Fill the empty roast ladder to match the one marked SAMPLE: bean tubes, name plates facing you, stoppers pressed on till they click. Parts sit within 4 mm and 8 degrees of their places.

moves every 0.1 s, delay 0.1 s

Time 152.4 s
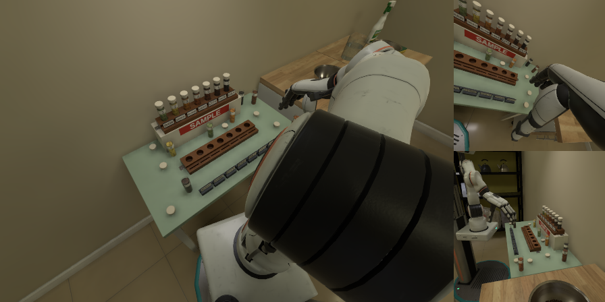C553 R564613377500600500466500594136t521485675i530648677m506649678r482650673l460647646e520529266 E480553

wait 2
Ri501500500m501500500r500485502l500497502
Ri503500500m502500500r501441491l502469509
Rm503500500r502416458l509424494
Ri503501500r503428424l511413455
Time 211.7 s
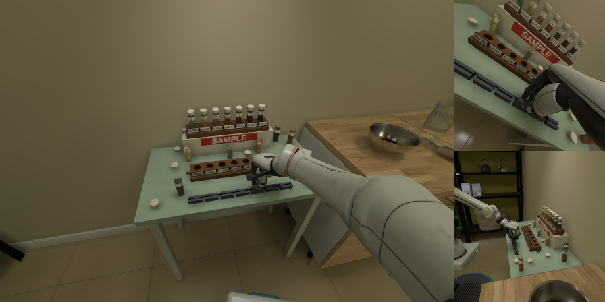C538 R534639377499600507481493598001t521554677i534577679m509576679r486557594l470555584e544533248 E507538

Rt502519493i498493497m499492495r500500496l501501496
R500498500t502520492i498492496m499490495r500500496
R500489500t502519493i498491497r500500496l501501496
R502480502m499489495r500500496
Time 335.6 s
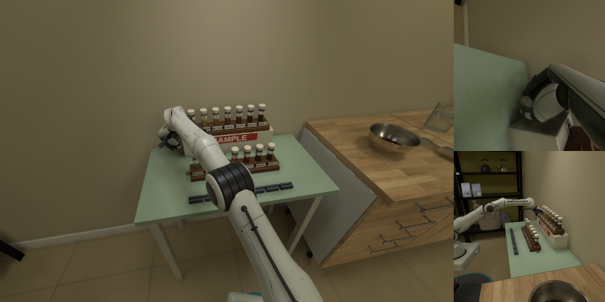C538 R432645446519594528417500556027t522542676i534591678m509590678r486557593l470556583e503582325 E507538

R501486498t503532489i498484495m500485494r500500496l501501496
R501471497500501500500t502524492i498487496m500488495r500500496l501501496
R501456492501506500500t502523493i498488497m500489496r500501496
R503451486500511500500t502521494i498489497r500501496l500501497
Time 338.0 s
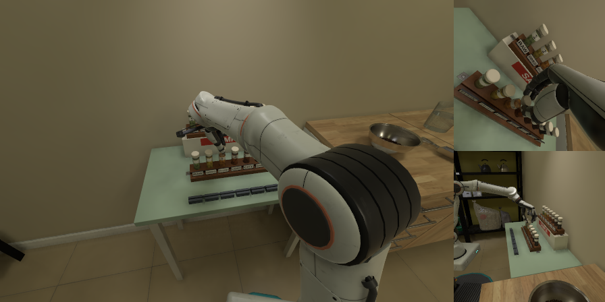C538 R495616411531595508481498598025t522544676i534591678m508590678r486561580l469559572e532538283 E507538

hold
R501500498
R500502498
R500504498502500499500
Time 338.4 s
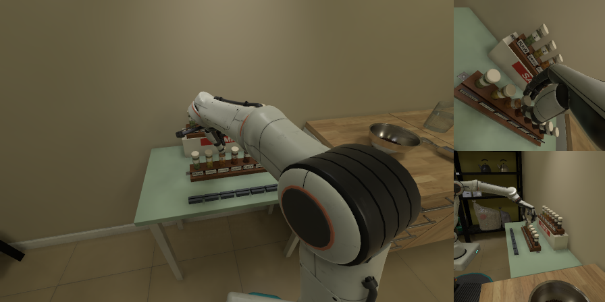C538 R495617411531595508481498598026t521544676i534591678m509590678r486562579l469559572e532537283 E507538

R500504497504500499500
R500504496504500499500
R501504497504500499500
R501505498503500499500
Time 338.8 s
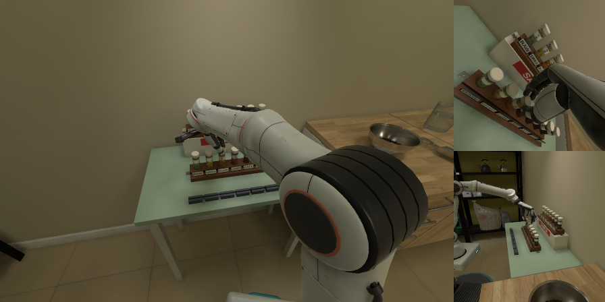C538 R494619410533594513481493598026t521544676i534591678m509590678r486562579l469559572e532537281 E507538

R501505499
R501505499
R501507499t503524493i498487496m500487495r499500500
R501509498t504527491i498486495m500486494
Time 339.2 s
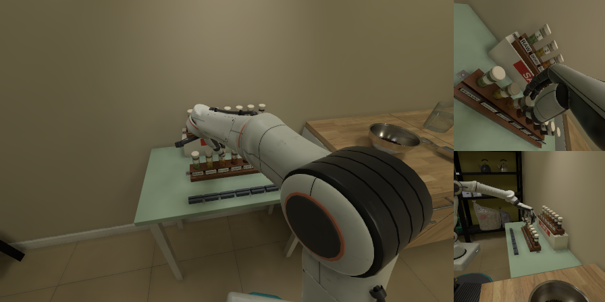C538 R494620411533593515481491598025t520544676i534590678m509591678r486562579l469559572e532537281 E507538

R501511498t505530490i498484494m500484493
R502513499t506530490
R502515499t505531490i497486496
Ri497486496
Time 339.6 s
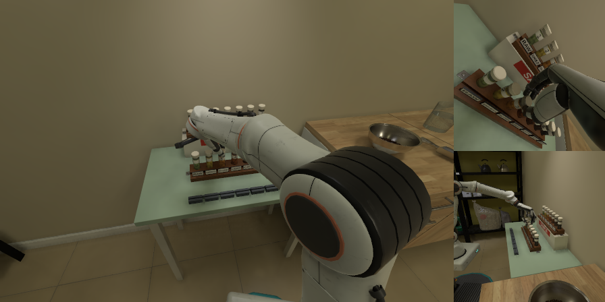C538 R494621411533593516481490598025t518544676i534589677m509591678r485562579l469559572e531537281 E507538

hold
R502514499
hold
Rt506526492i498488497m499486495
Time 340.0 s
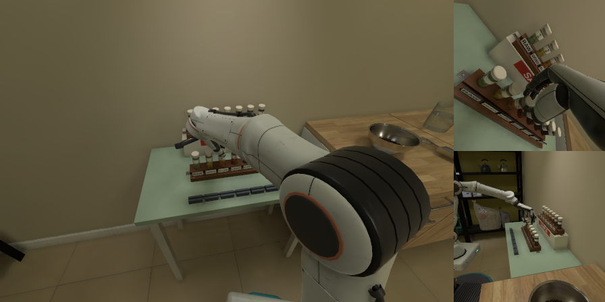C538 R494621411533593516481490598025t517544676i534590677m509592678r485562579l469559572e531537281 E507538

R502508499t503511497i499495499m500494498
R502501499t501500500i500501500m501500500
R502499499t500499500i500501500m500501500
R502499499t500498500i500502500m500501500
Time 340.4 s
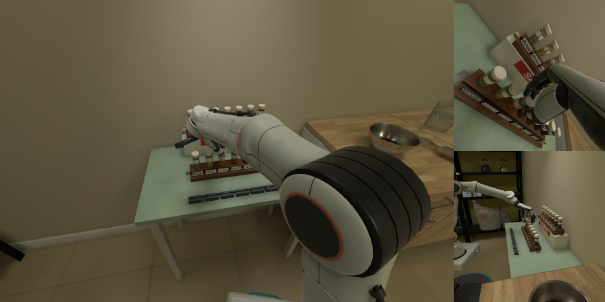C538 R494620410533593515481491598028t517543676i534591678m509593678r485562579l469559572e532537281 E507538

Rt500498500i500502500m500502500
R501497499t500495500i500504500m500504500r500500501l500500501
R501488499t503489500i500510500m500511499r500500504l500499502
R502478499500500501500t503486500i500514500m500513499r500497508l501497508
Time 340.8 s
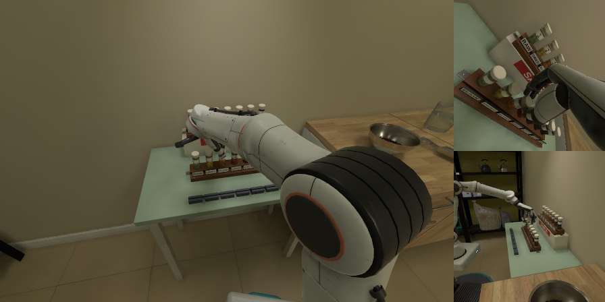C538 R494620410533593514481492598035t517539676i534594678m509596678r485561580l469559573e532537280 E507538

R507470495498500505500t503489501i500511500m500509500r500496510l501498505
R514466491496500509500t502494500r500497507l501498508
R520468486495499512500t502498500r500500503l501499506
R523473482494499514500t501499500r500500503
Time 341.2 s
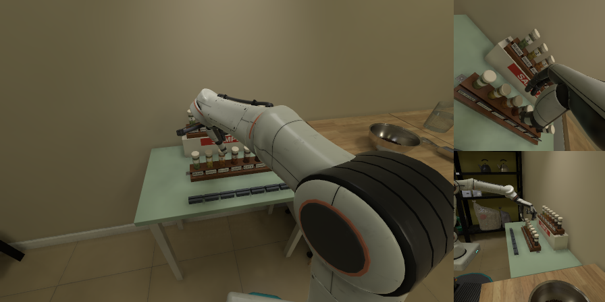C538 R498607407525596511481493598059t520526676i534607678m509607678r486558590l469556581e537535274 E507538

R524476480493500514500r500500503
R524478479493500513500
R519483480495500511500r500499502
R514488484497500507500
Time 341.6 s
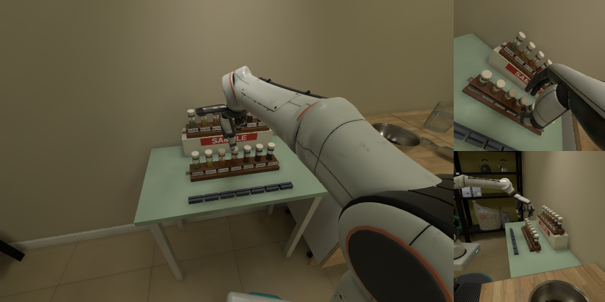C538 R506597399505600503481498598060t521525676i534607678m509607678r486558593l470555584e542533265 E507538

R509493490498500503500
hold
hold
hold
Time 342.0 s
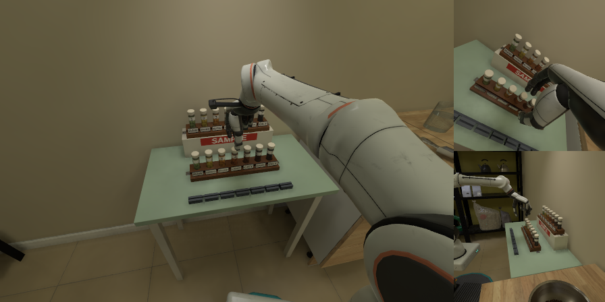C538 R509595395500600501481499598060t521525676i534607678m509607678r486557594l470555584e543533262 E507538

hold
hold
hold
hold
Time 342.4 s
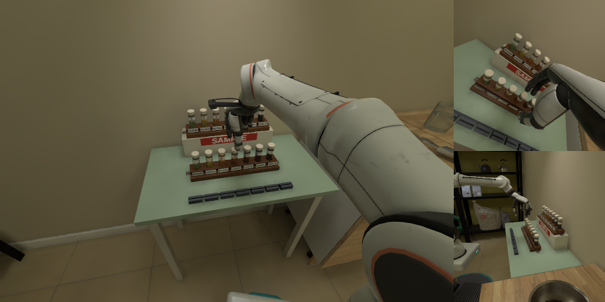C538 R509595395500600500481500598060t521525676i534607678m509607678r486557594l470555584e543533263 E507538

hold
hold
hold
hold
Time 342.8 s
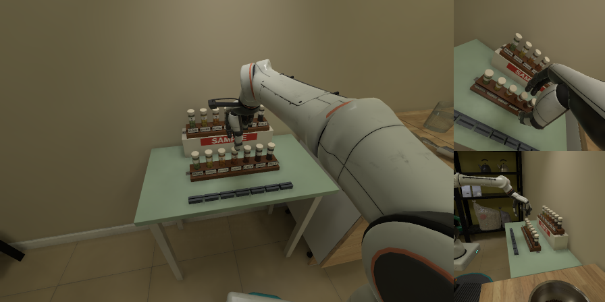C538 R509595395500600500481500598060t521525676i534607678m509607678r486557594l470555584e543533263 E507538

done
